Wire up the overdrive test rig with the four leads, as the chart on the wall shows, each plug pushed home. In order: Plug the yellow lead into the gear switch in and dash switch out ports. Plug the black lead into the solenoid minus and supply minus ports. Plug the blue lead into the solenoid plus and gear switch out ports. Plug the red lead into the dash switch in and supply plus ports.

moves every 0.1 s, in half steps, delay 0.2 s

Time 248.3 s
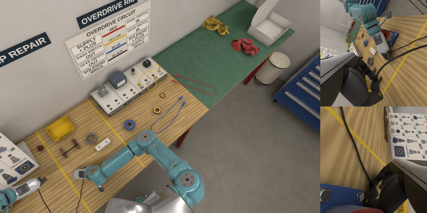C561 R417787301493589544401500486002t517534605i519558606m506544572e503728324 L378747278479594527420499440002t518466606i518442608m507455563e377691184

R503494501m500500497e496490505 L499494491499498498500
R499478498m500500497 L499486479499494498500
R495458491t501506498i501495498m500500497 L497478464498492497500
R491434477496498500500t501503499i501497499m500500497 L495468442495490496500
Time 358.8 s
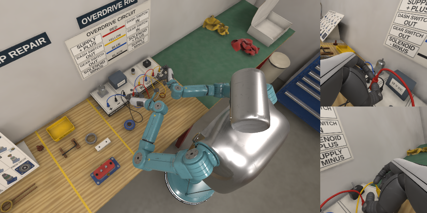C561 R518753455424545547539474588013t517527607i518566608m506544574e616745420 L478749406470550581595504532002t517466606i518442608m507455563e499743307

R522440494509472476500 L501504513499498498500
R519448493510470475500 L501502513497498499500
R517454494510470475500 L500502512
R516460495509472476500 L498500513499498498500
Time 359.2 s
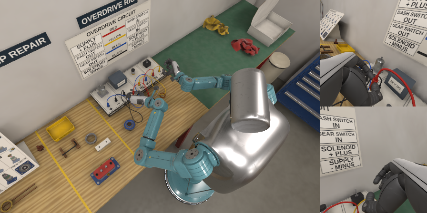C561 R523740453425557534515464592013t517527607i518566608m506544574e625738430 L478750409469551580594503534002t517466606i518442608m507455563e500743311

R513464494510472478500 L500500512499496498500
R512466493511472477500 L500500512
R512468493511472477500e527450533 L500500512
R512472493511472477500 L498500513499498498500
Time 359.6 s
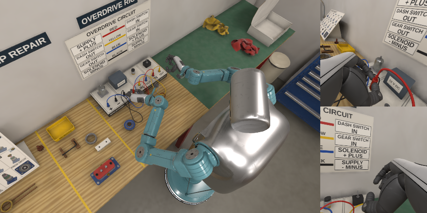C561 R527733451430567524489456589013t517527607i518566608m506544574e632730436 L478750412468552579593503536002t517466606i518442608m507455563e501743314

R512474493513472476500 L498500513499496498500
R512476493513472476500 L498500513
R511478491514472477500 L498498513500496500500t502493497
R510480489514472477500 L498498513
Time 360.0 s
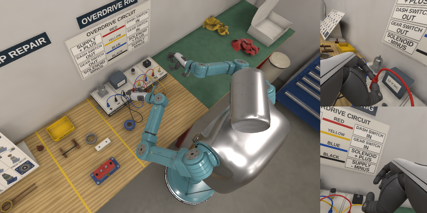C561 R530728449439577518463453580013t517527607i518566608m506544574e637720442 L477750414467553578593502538002t517466606i518442608m507455563e503742317

R510482489514472477500 L499498514500496500500
R510484489514474477500 L499498517497496499500
R511486487514474477500 L497498518497494499500
R512486485516474476500 L495500519500494500500
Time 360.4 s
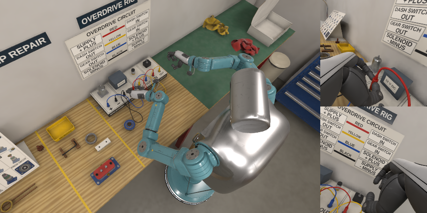C561 R532724447449585515441453565013t517527607i518566608m506544574e640712445 L477750417465553577592502540002t518466606i518442608m507455563e504742321

R513486483516474476500 L495504522500494500500
R514484480516474476500 L494508525500492500500
R515482482514476477500 L492514529500490500500e513486537
R516480483511480479500 L492522529498490501500
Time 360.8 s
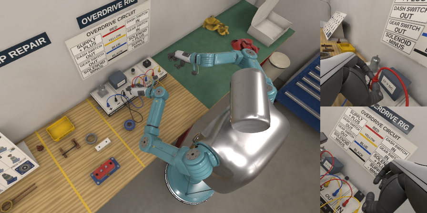C561 R535721443461591517422458547013t517527607i518566608m506544574e641705447 L475751422461554575589503545002t518466607i518442608m507455563e507740327

R512480488509486485500e501468506 L490526522497492499500
R508484490506490491500 L492524514
R504490495 L495514508
R502496499501498497500
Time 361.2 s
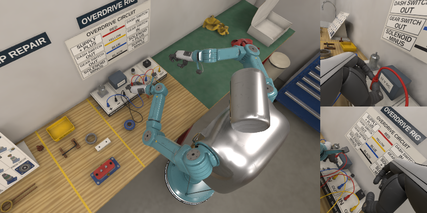C561 R538718440469593520413464535013t517527607i518566608m506544574e641699448 L473755426457555572587503550002t518466607i518442608m507455563e510738333

hold
hold
hold
L496504505
L494510509501502502500
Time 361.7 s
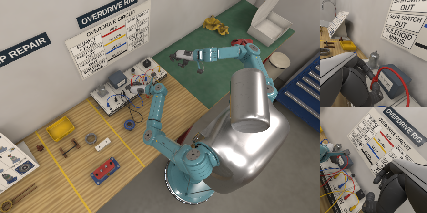C561 R538717440470593520413465534013t517527607i518566608m506544574e641698448 L473756427457555572587503550002t518466607i518442608m507455563e510738334

L494524509502502503500
L494540506503502505500
L498548504
L500548504501502502500
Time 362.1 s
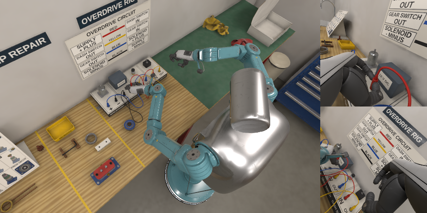C561 R538717440470593520413465534013t517527607i518566608m506544574e641698448 L472760428457553573587504549002t518466607i518442608m507455563e511738334

L500540504
L499532503
L498522501
L500516500
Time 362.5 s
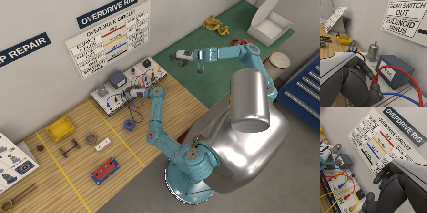C561 R538717440470593520413465534013t517527607i518566608m506544574e641698448 L472769429457552574588505548002t518466607i518442608m507455563e514740334

L500510500
L500508500
Lt499491496i501507497
Lt500490495i502509496
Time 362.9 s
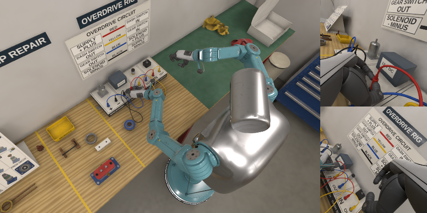C561 R538717440470593520413465534013t517527607i518566608m506544574e641698448 L472771429457552574588505548002t519466607i518442607m507455563e515741335

Lt500488494i502510495
Lt500487493i502512494
Lt500486492i502513492
Lt501485491
